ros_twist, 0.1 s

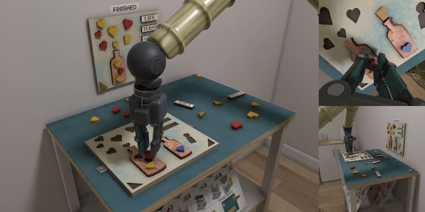R 574 208 57, 0 1 -100, -90 -44 0, 19. Base. Camera 157 582 477, 63 -62 -47, -71 -70 -2

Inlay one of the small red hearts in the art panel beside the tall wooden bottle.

twist: {linear: {x: 0.001, y: -0.001, z: -0.026}, angular: {x: 0.00, y: 0.00, z: 0.00}}
gripper: {position: 0.013}
cmd_vel: {linear: {x: 0.000, y: 0.000}, angular: {z: 0.00}}
